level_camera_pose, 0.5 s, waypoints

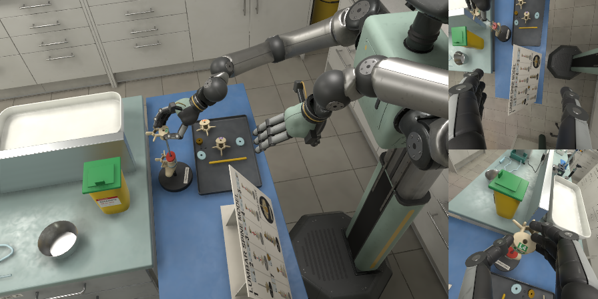R -244 970 839, -78 61 -15, -43 -35 83, 28, tips 0 -25 145, 23 19 146, 0 21 146, -23 27 147. L 122 733 586, -28 93 23, 96 25 13, 126, tips 0 76 145, 23 -74 147, 0 -74 147, -23 -74 147. Base. Camera 1274, -3 79 61, 100 4 0
R439742460422561485457465583028t500500500i500500500m500500500r500500500 L530683397472593523596525513126t500500500i500500500m500500500r500500500 B500500500

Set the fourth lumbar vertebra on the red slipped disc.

R439757460422561485457465583014t500505498i500501500r500492498
